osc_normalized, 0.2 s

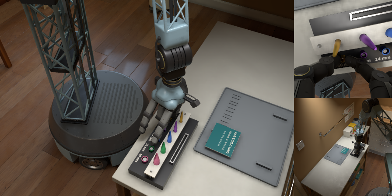R 417 -477 54, 1 1 -100, -61 -79 -1, 8, tips 0 -17 175, 30 114 166, 0 14 177, -30 106 170. Base. Camera 406 -1126 881, -7 66 -75, 100 10 0

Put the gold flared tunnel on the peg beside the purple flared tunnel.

[0.002, 0.004, -0.033, 0.000, 0.000, 0.000, 1.00, 0.000, 0.000, 0.000, 0.000, 0.000, 0.000, 0.000, 0.000, 0.000, 0.000, 0.000, 0.000, 0.000, 0.000, 0.000]
